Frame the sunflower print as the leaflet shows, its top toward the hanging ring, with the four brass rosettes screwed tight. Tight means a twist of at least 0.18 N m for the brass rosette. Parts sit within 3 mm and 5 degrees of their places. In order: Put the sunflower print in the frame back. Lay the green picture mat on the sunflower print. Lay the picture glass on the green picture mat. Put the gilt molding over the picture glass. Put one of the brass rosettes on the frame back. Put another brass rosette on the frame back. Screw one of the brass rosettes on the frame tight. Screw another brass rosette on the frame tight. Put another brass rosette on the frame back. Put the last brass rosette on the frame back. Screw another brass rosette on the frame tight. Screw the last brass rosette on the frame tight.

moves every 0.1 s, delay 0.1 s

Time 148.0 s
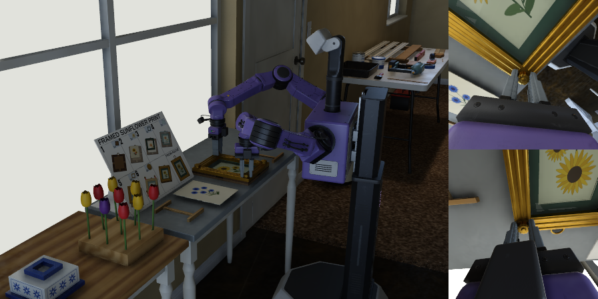C520 R492712830500600499455499411024e563633868 L523712766500600500600500492024e536641684

R499501502501568499500 L500501498499567500500
R500501502501568499500e501493490 L500501499499568500500
R500501502501568499500 L500501499499568499500
R500501502501568499500 L500501499499568499500
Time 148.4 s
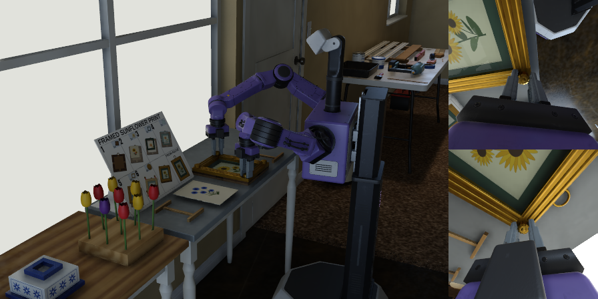C520 R492712830499600499401499487024e564630865 L523712765500600500550500414024e537639684

R500501502500568499500 L500501499499568499500
R500501502500568499500e501493487 L500501499499568500500
R500501502500565499500 L500501500499564500500
R501501502500550498500 L500501500499549500500
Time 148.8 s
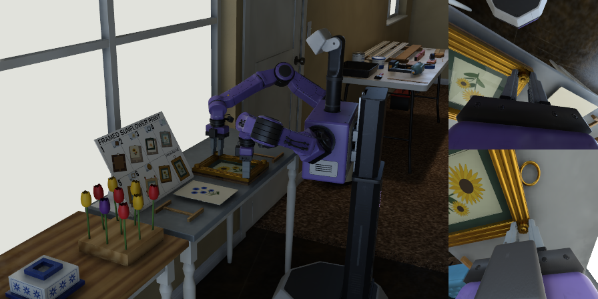C520 R492712830499600499419499558024e565628862 L523712765500600500477500403024e537639684

R501501502500527499510 L500501500499527500510
R501501502500490499500 L500501500499491500500
R501500500500458500500 L500500500500459500500
R500500499500439500500 L500500500500439501500
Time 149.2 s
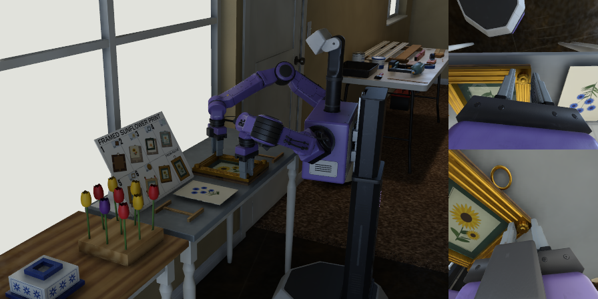C520 R492712830500600500441500581034e565628861 L523712765500600499448499415034e537638685

R500500499500433500500 L500500500500433501500
R500501500500433500500e498506509 L500500500500432500500
R500500501500432500500 L500500501500432500500
R500500500500432500500 L500500500500432500500
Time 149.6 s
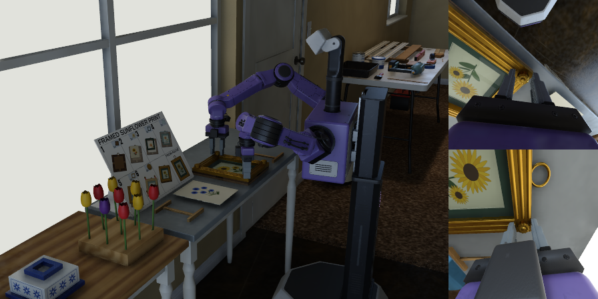C520 R492712830500600500402500521034e564630864 L523712765500600499518499402034e537639685

R500500500500432500500 L500501500500432501500
R500500501499433500500 L500500500500432501500
R500500500499433501500e499505507 L500500500500432501500
R500501500500432501500 L500500500500433500500
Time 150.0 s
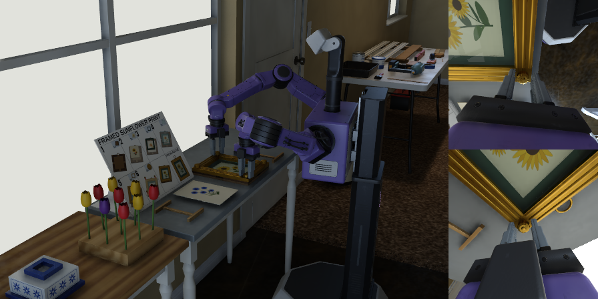C520 R492712830500600500420500440034e563632867 L523712765500600499587500450034e537639685

R500501500500432501500 L500501500501433500500
R500501500500432500500 L500501500500432501500
R500500500500432500500 L500501500500432501500e498507498
R500500500500432500500 L501500500500432501500
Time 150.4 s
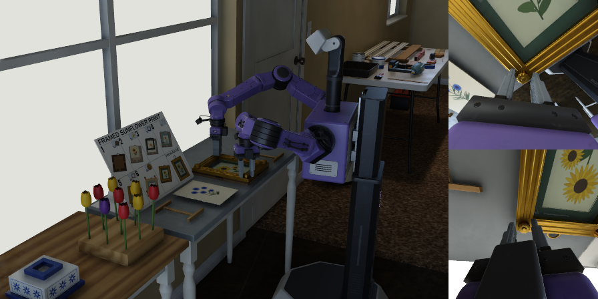C520 R492712830500600500494500400034e563634869 L523712765500600500594500533034e536641684

R500500500500433500500 L501500500500433500500
R500501500500433500500e500503503 L500500500500432500500
R500500500499433500500 L500501501500432500500
R500501500499432500500 L500501500500432501500
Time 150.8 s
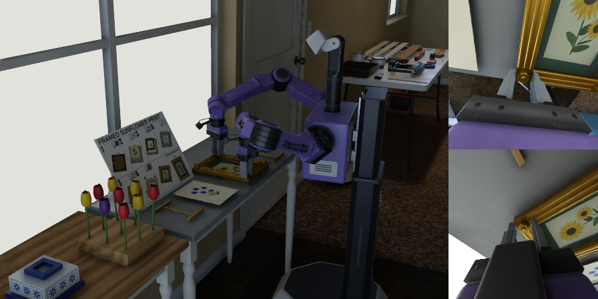C520 R492712830500600500579500438034e562636871 L523712765500600499526500597034e536643684

R500500500500432500500 L500501500500433501500
R500501500500432501500 L500500500500433500500
R500500500500432501500 L500500500500432500500
R501501500500433500500e500502502 L500500500500432500500
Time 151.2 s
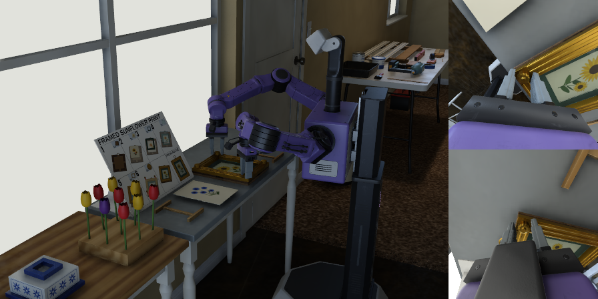C520 R492712830500600500600500509034e562638872 L523712765500600500453500588034e535644683

R501500500500432500500 L500501500500432500500
R501501500500432500500 L500501500500433500500
R500500500500435500500 L501501500500435500500
R500501500500451500500 L501500500500451500500
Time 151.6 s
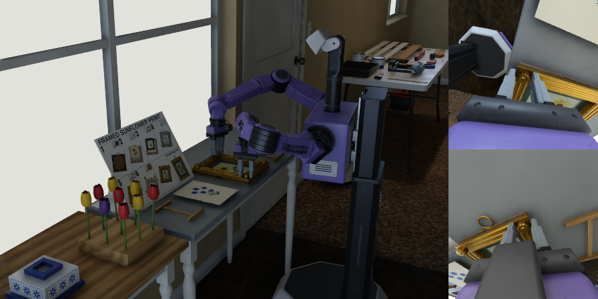C520 R492712830500600500549501587034e562639874 L523712765500600500401500511034e535645683

R500501500500469500500 L500500500500469500500
R500501500500486500500 L500500500500486500500
hold
hold
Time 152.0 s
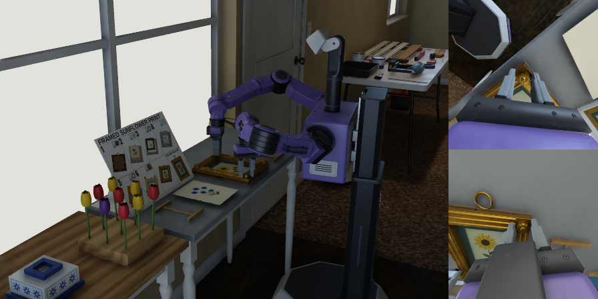C520 R492712830500600500513500599034e562639874 L523712765500600500403500474034e535646683

R500500500
hold
R500500500500504500479 L500501500500504500479
R500501500500524500500e500497497 L500501500500524500500
R500501501500547500500 L500501500500546500500
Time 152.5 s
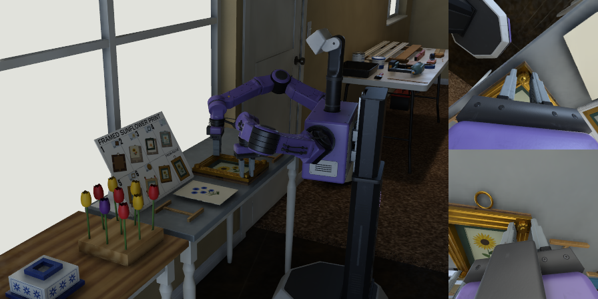C520 R492712830500600500516500599024e562639873 L523712765500600500403500477024e535646683

R500501500500562500500 L500501500500562500500
R500501500500567499500 L500501500500567500500
R500501500500568499500 L500501500499568500500
R500501500500568499500 L501501500499568500500
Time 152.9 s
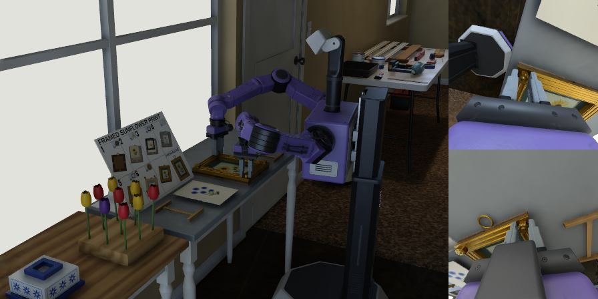C520 R492712830500600500573500569024e562638873 L523712765500600500408500540024e535645683

R500501500500567500500e500495496 L501501500500568500500
R500501500500567500500 L501501500500568499500
R499501500501568500500 L501501500500568499500
R499501500501568499500 L501501500500568499500
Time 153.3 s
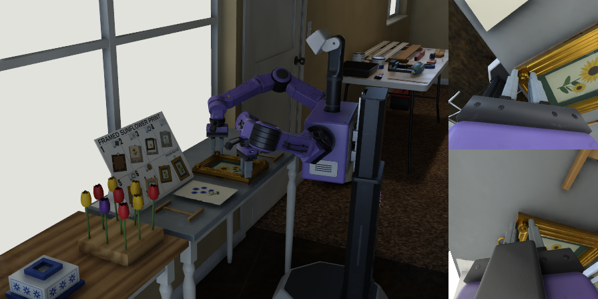C520 R492712830500600499599500490024e563637872 L523712765499600500471500596024e536643684

R499501500500568499500 L501501499499568499500
R499501500500568500500e501495496 L501501499499567499500
R499501500500568500500 L500501499499567499500
R499501501500568500500 L500501499500568499500
